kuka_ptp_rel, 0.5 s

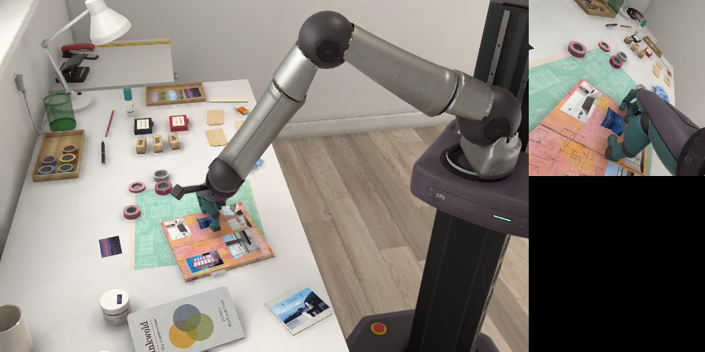R joints 55 64 -3 83 114 -34 -57, 283 -530 13, 0 -1 -100, -54 -84 1, 33, tips 15 14 109, 15 80 110, 6 44 74, -9 40 66, -21 39 59. Torso joints 699. Camera 1081 190 870, -68 -47 -56, -57 82 0

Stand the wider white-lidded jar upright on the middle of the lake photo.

PTP_REL {A1 0.74, A2 -2.85, A3 1.09, A4 1.29, A5 0.73, A6 -1.25, A7 -1.93}
GRIP(33.5)
